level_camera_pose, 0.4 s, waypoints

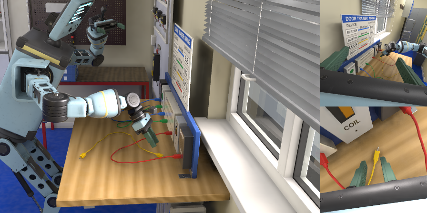R 2 702 1456, 54 83 -13, -23 -1 -97, 32. L -237 320 2039, 57 7 -82, -82 15 -56, 110. Base. Camera 764, 1 35 94, 100 -4 0
R501676614554583487477499403032 L441580760557507418418515444110 B500500500

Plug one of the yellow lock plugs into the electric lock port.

R500675616548583472451499413032
